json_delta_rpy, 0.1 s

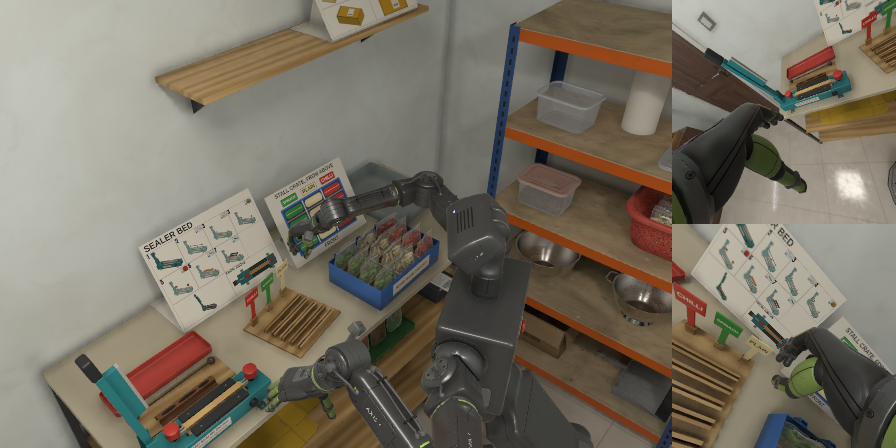R 604 -257 183, 8 -2 -100, 98 -19 8, 21, tips 15 29 125, 24 65 126, 6 65 125, -10 40 66, -21 39 59. L 309 360 344, 0 0 -100, -100 0 0, 96, tips 15 12 123, 21 -106 124, 4 -106 125, -13 -107 122, -28 -104 102. Base. Camera -59 1019 1361, 31 -74 -60, -93 -37 -4

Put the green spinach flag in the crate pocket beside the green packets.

{"right": {"position": {"x": 12.8, "y": 18.5, "z": 0.7}, "rotation": {"roll": -0.2, "pitch": -0.5, "yaw": -0.2}, "grip": 0.22}}
